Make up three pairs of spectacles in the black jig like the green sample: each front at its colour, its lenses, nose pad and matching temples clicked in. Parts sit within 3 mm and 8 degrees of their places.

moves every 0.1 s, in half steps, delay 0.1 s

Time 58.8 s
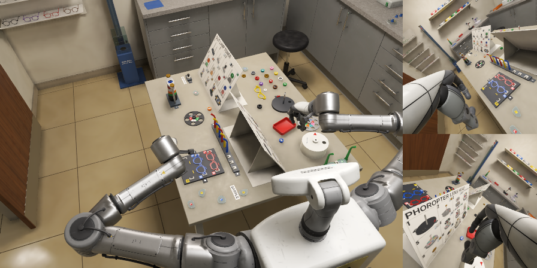C548 R593749479500600500456500590009t517533622i518570623m507547580r489543571e693710427 L464749437501600500515500401009t517467622i518431624m507453580r489457571e417706340

R524500495 B501424499
B501423499
B501424499
B501423499
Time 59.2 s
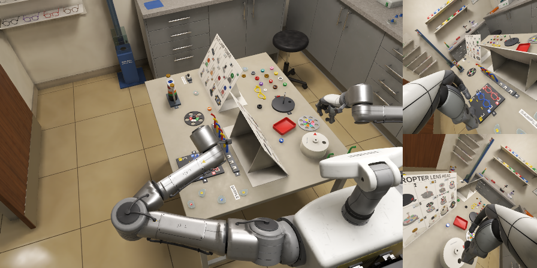C548 R627749488499600500456500590009t517533622i518570623m507547580r489543571e725710436 L498747447499600500515501401009t517467622i518431624m507453580r489457571e447706351

B501423500
B500423499
B498424498
B498425498
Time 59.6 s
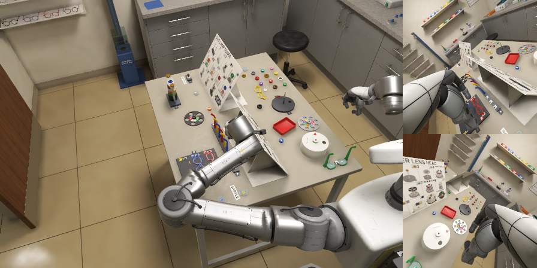C548 R658749498499600500456499590009t517533622i518570623m507547580r489543571e754710447 L529747456499600501514501401009t517467622i518431624m507453580r489457571e477706361

B501425499
B501429498
B500433498
B499435498
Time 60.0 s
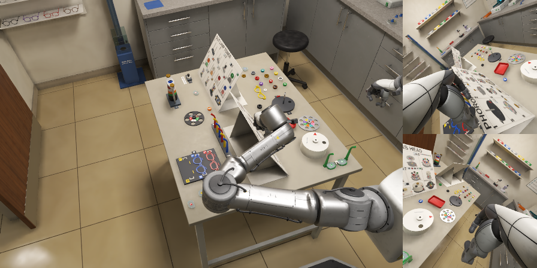C548 R686749508499600500456500590009t517533622i518570623m507547580r489543571e782711458 L558748468499600500514500401009t517467622i518431624m507453580r489457571e507705366

B500436498
B500440498
B501444499
B501448499
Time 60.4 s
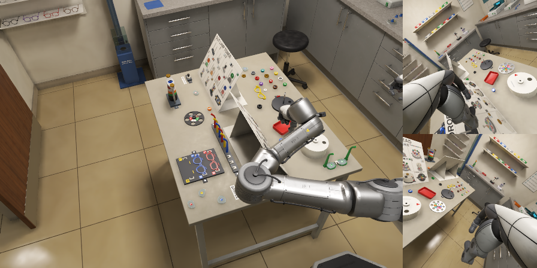C548 R713749516499600500457500590009t517533622i518570623m507547580r489543571e808710465 L585748475499600500514500401009t517467622i518431624m507453580r489457571e532705375

B499453500
B498457501
B499461501
B499466500
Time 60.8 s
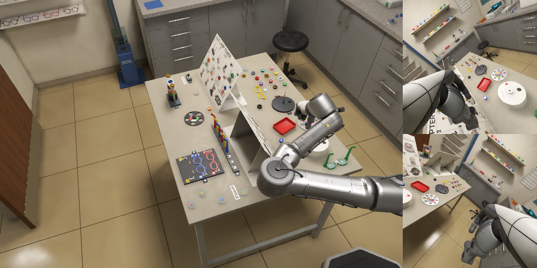C548 R729748519500600500457500590009t517533622i518570623m507547580r489543571e828711471 L600748479500600501514501401009t517467622i518431624m507453580r489457571e552707384

B499471500
B499477500
B500482500
B500488500
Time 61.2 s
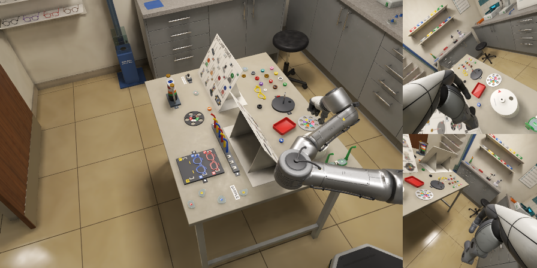C548 R745749525499600500457500590009t517533622i518570623m507547580r489543571e840711474 L616748485499600500514500401009t517467622i518431624m507453580r489457571e564707388

B500493500
B500497501
B500495505
B500491512
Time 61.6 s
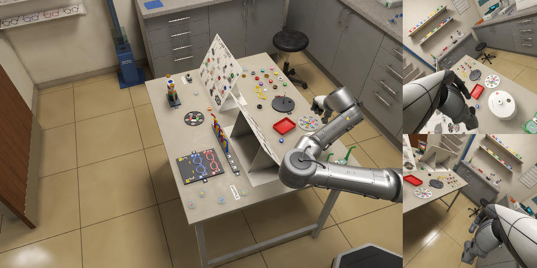C548 R748749526499600500457500590009t517533622i518570623m507547580r489543571e844711475 L619748486500600500514500401009t517467622i518431624m507453580r489457571e567707390

B500485520
B501479527
B501474534
B501469540
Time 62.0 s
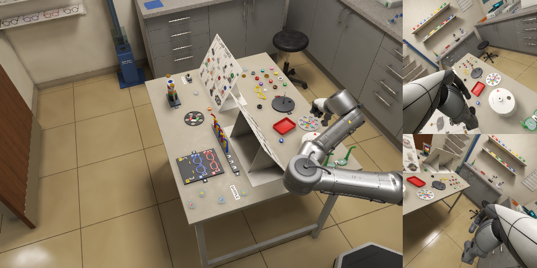C548 R745749528500600500453500589009t517533622i518570623m507547580r489543571e843711483 L617748483500600500518500402009t517467622i518431624m507453580r489457571e572707383

B501464546
B502459553
B503455558
B503451564
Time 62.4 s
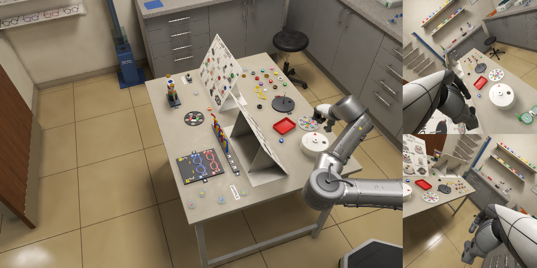C548 R737749535500600500441500581009t517533622i518570623m507547580r489543571e841711503 L618748472500600500532500405009t517467622i518431624m507453580r489457571e585707368

B503447569
B504444573
B504440577
B504438580
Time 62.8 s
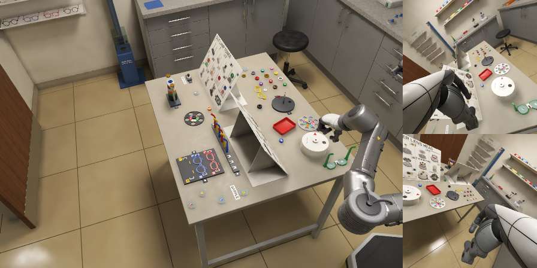C548 R725749543500600500427500568009t517533622i518570623m507547580r489543571e833711532 L620748458500600500550500413009t517467622i518431624m507453580r489457571e608707349

B505436582
B505435584
B505433587
B505432588
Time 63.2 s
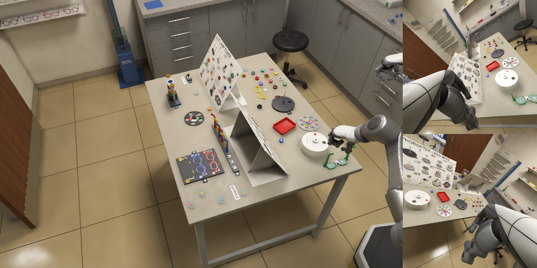C548 R708749549500600500413500549009t517533622i518570623m507547580r489543571e816711564 L626748442500600500569500427009t517467622i518431624m507453580r489457571e641707334

B506432589
B506432589
B505433587
B505434585
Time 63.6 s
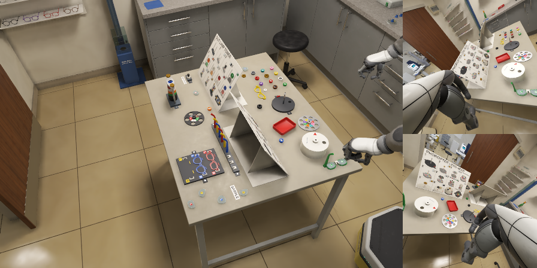C548 R691749551500600500404500528009t517533622i518570623m507547580r489543571e789711593 L636748428500600500583500445009t517467622i518431624m507453580r489457571e679707325

B505435584
B505437582
B504439579
B504442575
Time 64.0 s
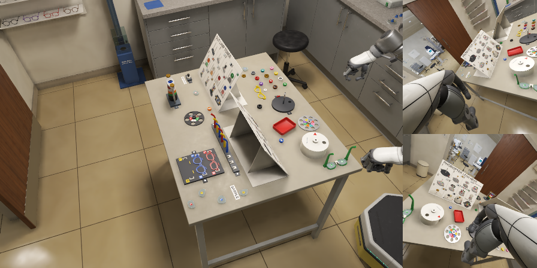C548 R671749548500600499400500500009t517533622i518570623m507547580r489543571e758711613 L651748415500600500595500470009t517467622i518431624m507453580r489457571e716707327

B503446570
B503449567
B503453561
B502457555
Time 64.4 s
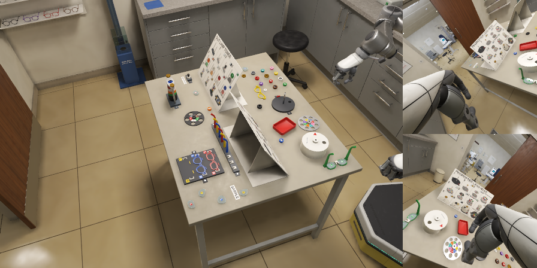C548 R656749542500600499402500480009t517533622i518570623m507547580r489543571e728711624 L665748408500600500600500490009t517467622i518431624m507453580r489457571e746707335

B502461550
B501466544
B501471537
B501476530
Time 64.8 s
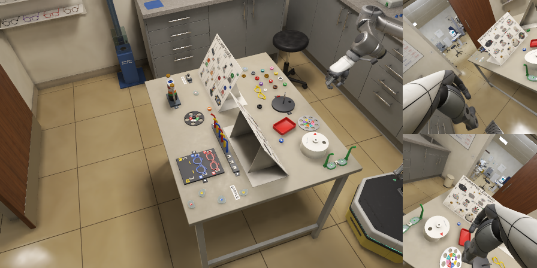C548 R647749537500600499406500465009t517533622i518570623m507547580r489543571e706711627 L675748405500600500600500505009t517467622i518431624m507453580r489457571e767707345

B501482524
B500488517
B500493509
hold
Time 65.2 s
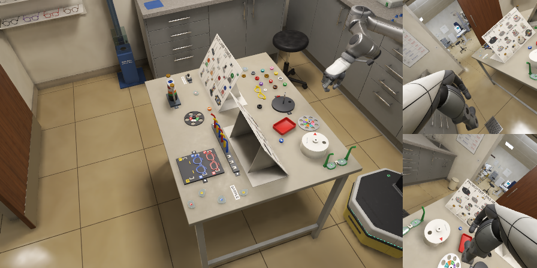C548 R642749533500600499409500459009t517533622i518570623m507547580r489543571e695711628 L680748404500600500599500512009t517467622i518431624m507453580r489457571e776707350

hold
hold
B500499500
B501495500
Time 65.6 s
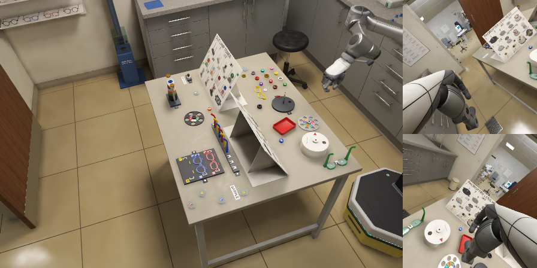C548 R642749533500600500409500458009t517533622i518570623m507547580r489543571e694711628 L681748403500600500599500513009t517467622i518431624m507453580r489457571e777707351

B501489501
B502482501
B502475501
B503469501
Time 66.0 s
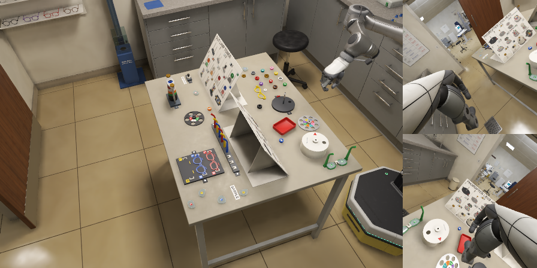C548 R641749534500600500409500458009t517533622i518570623m507547580r489543571e692711632 L680748405500600500599500513009t517467622i518431624m507453580r489457571e776707355

B504463501
B505457501
B505452502
B506447502
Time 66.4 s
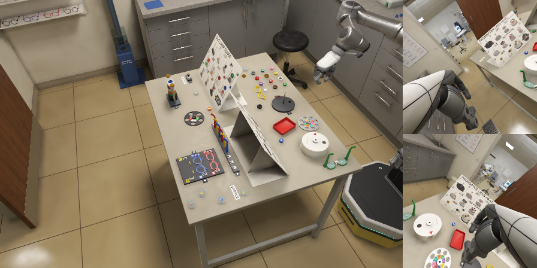C548 R635749549500600500409500458009t517533622i518570623m507547580r489543571e686711646 L674748420500600500599500513009t517467622i518431624m507453580r489457571e770707369

B506443502
B506439502
B507434502
B508431503
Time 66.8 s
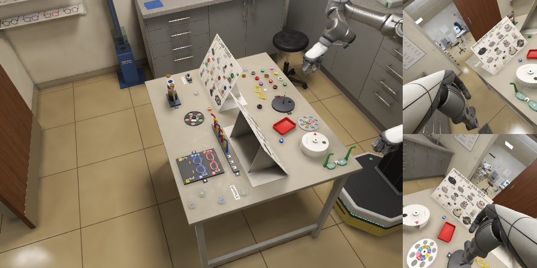C548 R626749567500600500410500457009t517533622i518570623m507547580r489543571e676711667 L667748438500600500599500514009t517467622i518431624m507453580r489457571e762707390

B508429503
B507427503
B507425502
B508425502
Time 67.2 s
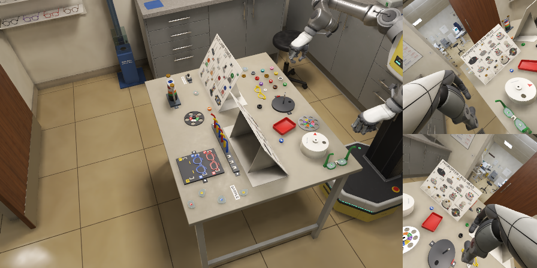C548 R614749593500600500410500456009t517533622i518570623m507547580r489543571e663711693 L656748464500600500599500515009t517467622i518431624m507453580r489457571e751707417

B508424503
B508424503
B508425503
B508427502
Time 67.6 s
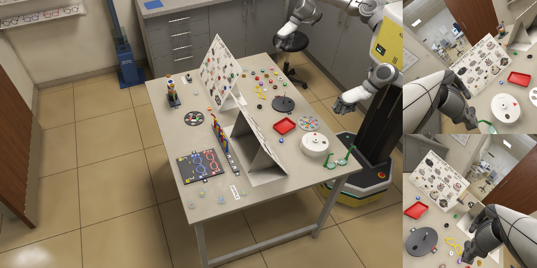C548 R600749624500600500410500456009t517533622i518570623m507547580r489543571e649711721 L642748496500600500599500515009t517467622i518431624m507453580r489457571e740707446

B508428502
B508431503
B507434503
B506437502
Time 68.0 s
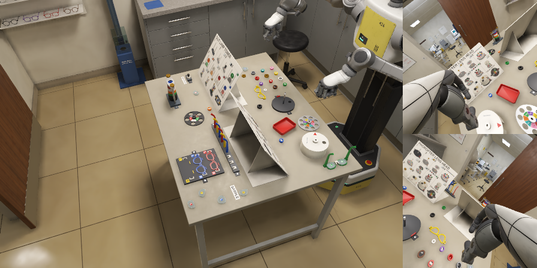C548 R587749651500600499411500455009t517533622i518570623m507547580r489543571e636711748 L630748523500600500599500516009t517467622i518431624m507453580r489457571e728707474

B506441502
B506446502
B505452502
B505456501
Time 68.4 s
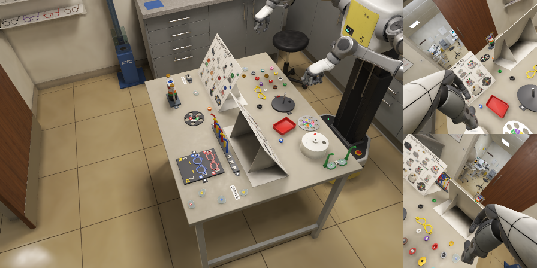C548 R577749673500600499411500454009t517533622i518570623m507547580r489543571e625711770 L621748545500600499599500517009t517467622i518431624m507453580r489457571e719707496

B504462501
B503468501
B503474501
B502480501
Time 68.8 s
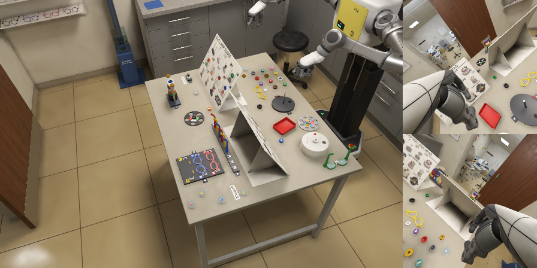C548 R570749686500600499411500454009t517533622i518570623m507547580r489543571e617711784 L614748558500600500599500517009t517467622i518431624m507453580r489457571e712707511

B501487501
B501493500
hold
hold
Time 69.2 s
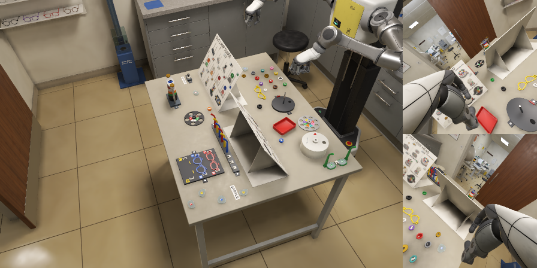C548 R567749692500600499411500454009t517533622i518570623m507547580r489543571e614711790 L611748565500600500598500517009t517467622i518431624m507453580r489457571e710707517

hold
hold
hold
R500514500t500499500
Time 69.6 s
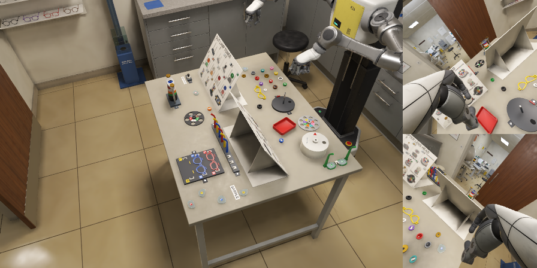C548 R567749692500600500411500454009t517533622i518570623m507547580r489543571e614711790 L611748564500600500599500517009t517467622i518431624m507453580r489457571e710707517

R498532497t499495500i499504500
R493562493t499492500i499507500
R486584491500498500500t498489500i498510500
R485602489t499491500i499509500
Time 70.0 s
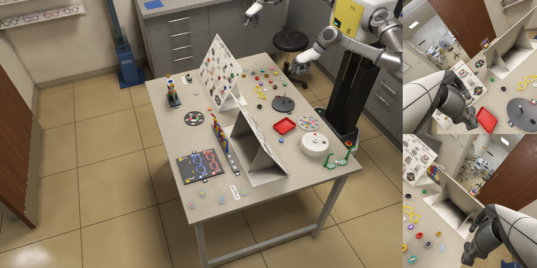C548 R566756691500600500411500454015t516529622i518573623m507547580r489543571e613715789 L612748565500600500599500517009t517467622i518431624m507453580r489457571e710707517

R485604489t499494500i499506500
R487606489500498503500
R486608488
R486608488500498500500e499568478
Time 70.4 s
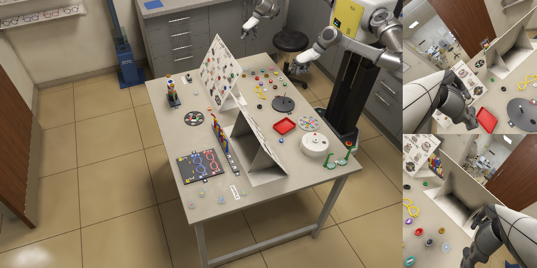C548 R562778689501600500412500453028t515520622i516582623m507547580r489543571e612730786 L611748565500600500599500517009t517467622i518431624m507453580r489457571e710707517

R485606489500498500500e501564477
R486602491e504564478
R490592493
R496568495
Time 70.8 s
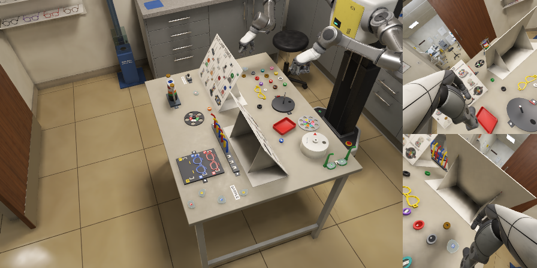C548 R559800686501600500413501451029t515519622i516582623m507547580r489543571e613743782 L611748565500600500599500517009t517467622i518431624m507453580r489457571e710707517

R502546499
R501520502
R501506502
hold
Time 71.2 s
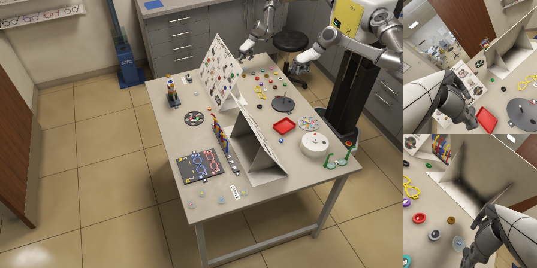C548 R558811685501600500413501451029t515519622i516582623m507547580r489543571e614750780 L611748565500600500599500517009t517467622i518431624m507453580r489457571e710707517

hold
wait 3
R501498504
hold
hold
